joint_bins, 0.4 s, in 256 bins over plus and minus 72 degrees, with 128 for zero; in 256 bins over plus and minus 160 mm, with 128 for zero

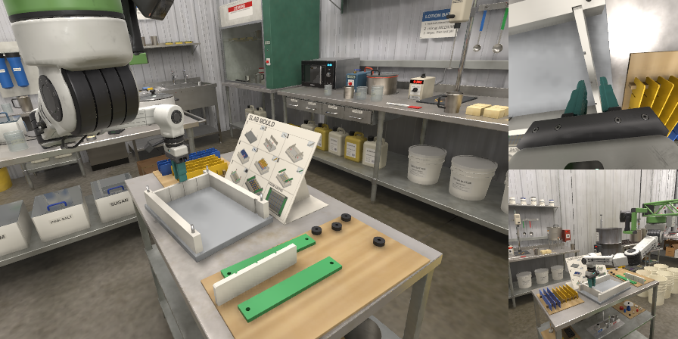R joints -108 74 95 84 -75 -83 17, 562 454 101, 0 0 -100, -12 99 0, 26. Torso joints 525. Base. Camera 301 -525 526, 46 79 -39, 84 -53 -7

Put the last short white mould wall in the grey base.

128 130 129 129 126 128 127 72 129 128 128 128
